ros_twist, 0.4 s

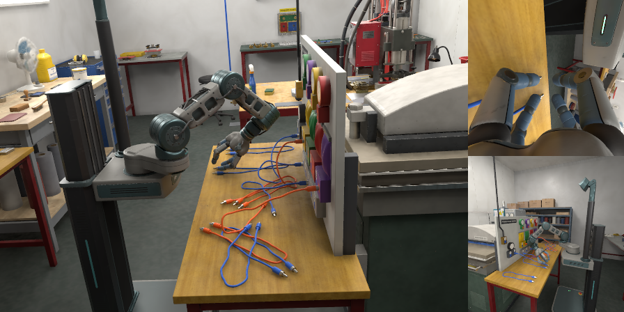R 321 190 858, -72 5 -70, -43 75 50, 37, tips 0 -28 157, 29 0 157, 0 28 157, -28 0 157. Base. Camera 522 -1462 1522, -8 93 -36, 100 6 -7

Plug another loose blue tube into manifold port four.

twist: {linear: {x: -0.002, y: -0.001, z: -0.063}, angular: {x: 0.00, y: 0.01, z: -0.02}}
gripper: {position: 0.006}
thumb: {thumb_x: 0.000, thumb_y: 0.047, thumb_z: -0.019}
index: {index_x: -0.063, index_y: 0.000, index_z: -0.029}
middle: {middle_x: 0.000, middle_y: -0.064, middle_z: -0.030}
ring: {ring_x: 0.065, ring_y: 0.000, ring_z: -0.030}
cmd_vel: {linear: {x: 0.000, y: 0.000}, angular: {z: 0.000}}
